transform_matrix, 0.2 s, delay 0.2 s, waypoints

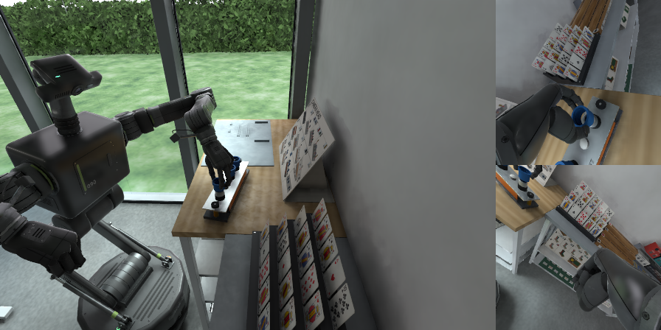R 344 -308 166, 0 0 -100, 94 33 0, 0, tips 21 44 80, 17 48 125, 6 43 74, -10 40 66, -22 39 59. L 500 115 129, -1 2 -100, -87 49 2, 38, tips 15 -18 124, 24 -71 126, 6 -71 126, -10 -43 56, -22 -42 51. Base. Camera 837 -506 654, -29 78 -55, 94 33 -3
right matrix: -0.328 0.945 -0.005 0.344 0.945 0.328 0.003 -0.308 0.005 -0.004 -1.000 0.166; gripper: 0.000; thumb: 0.021 0.044 0.080; index: 0.017 0.048 0.125; middle: 0.006 0.043 0.074; ring: -0.010 0.040 0.066; little: -0.022 0.039 0.059
left matrix: -0.490 -0.871 -0.011 0.500 -0.871 0.490 0.017 0.115 -0.009 0.018 -1.000 0.129; gripper: 0.038; thumb: 0.015 -0.018 0.124; index: 0.024 -0.071 0.126; middle: 0.006 -0.071 0.126; ring: -0.010 -0.043 0.056; little: -0.022 -0.042 0.051
base: 0.000 0.000 0.000

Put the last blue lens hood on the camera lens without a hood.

right matrix: -0.328 0.945 -0.004 0.344 0.945 0.328 0.002 -0.308 0.004 -0.003 -1.000 0.166; thumb: 0.022 0.045 0.081; middle: 0.006 0.043 0.075
left matrix: -0.490 -0.872 -0.011 0.499 -0.872 0.490 0.017 0.116 -0.009 0.018 -1.000 0.128; gripper: 0.024; thumb: 0.017 -0.041 0.119; index: 0.023 -0.060 0.124; middle: 0.006 -0.060 0.122; little: -0.021 -0.041 0.052
